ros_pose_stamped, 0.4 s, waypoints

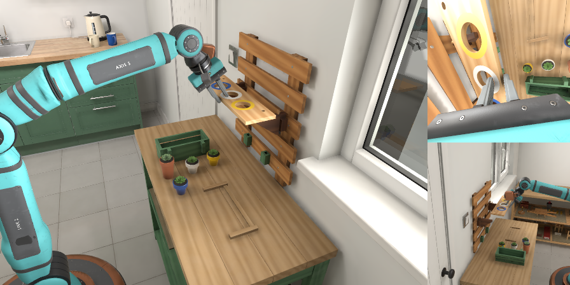R 730 -124 362, 50 -13 -86, -83 22 -51, 22. Base. Camera 154 -843 767, 51 67 -54, 80 -61 0
pose: {position: {x: 0.7304, y: -0.1241, z: 0.3623}, orientation: {x: -0.586, y: 0.765, z: -0.212, w: 0.162}}
gripper: {position: 0.0219}
base: {forward: 0.0000, left: 0.0000, turn_left: 0.000}

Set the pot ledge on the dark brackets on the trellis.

pose: {position: {x: 0.8246, y: -0.1022, z: 0.3510}, orientation: {x: -0.586, y: 0.763, z: -0.216, w: 0.166}}
gripper: {position: 0.0001}
base: {forward: 0.0001, left: -0.0002, turn_left: 0.000}
